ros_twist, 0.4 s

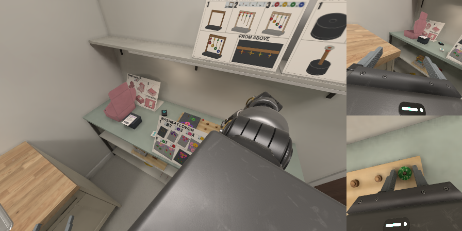R 182 -835 34, 13 -50 -86, -97 -24 0, 44. L 489 256 162, 82 -58 -7, -58 -81 -5, 110. Base. Head -48 45. Camera 105 -61 824, 47 -53 -71, -74 -67 0

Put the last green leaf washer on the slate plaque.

right_twist: {linear: {x: 0.001, y: -0.001, z: 0.002}, angular: {x: 0.00, y: 0.00, z: 0.00}}
right_gripper: {position: 0.030}
left_twist: {linear: {x: 0.000, y: 0.000, z: 0.000}, angular: {x: 0.00, y: 0.00, z: 0.00}}
left_gripper: {position: 0.110}
cmd_vel: {linear: {x: 0.000, y: 0.000}, angular: {z: 0.000}}
head: {pan: 0.00, tilt: 0.00}
